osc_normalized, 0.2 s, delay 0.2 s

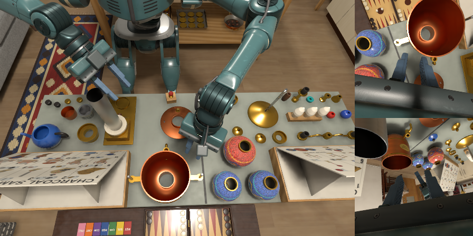R 475 -12 332, 39 56 -73, -81 58 2, 43. L 630 195 233, 28 -16 -95, -51 -86 -1, 25. Base. Camera 777 129 770, -43 4 -90, 3 100 2

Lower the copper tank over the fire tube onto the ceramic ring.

[0.225, 0.070, -0.185, -0.040, 0.056, -0.455, 0.56, 0.045, 0.075, -0.064, -0.014, -0.032, 0.000, 0.54, 0.000, 0.000, 0.000]
